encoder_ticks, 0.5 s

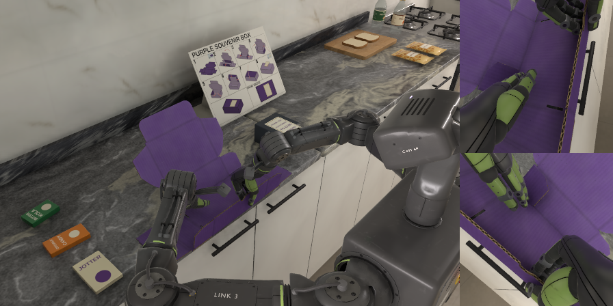R joints 86 29 -84 105 62 -84 68, 489 -49 942, -16 -2 -99, 98 15 -16, 0, tips 15 35 123, 21 49 125, 4 48 124, -12 45 121, -28 49 110. L joints 83 40 -81 94 80 -68 9, 528 128 933, -10 12 -99, -71 69 16, 30, tips 55 -104 74, 27 -144 97, 4 -154 102, -18 -145 97, -39 -123 85. Torso joints 388. Base. Camera -127 659 1759, 57 -59 -57, -72 -70 0
3024,2374,1097,3241,2750,1090,2816,0,15,35,123,21,49,125,4,48,124,-12,45,121,-28,49,110,2993,2507,1132,3120,2959,1278,2153,30,55,-104,74,27,-144,97,4,-154,102,-18,-145,97,-39,-123,85,388,0,0,2048

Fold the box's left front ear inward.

3019,2375,1092,3241,2748,1092,2816,0,13,59,113,19,31,116,5,44,122,-12,44,120,-28,49,110,2996,2584,1187,3003,3142,1203,1727,30,55,-104,74,27,-144,97,4,-154,101,-18,-145,98,-39,-123,85,387,0,0,2048
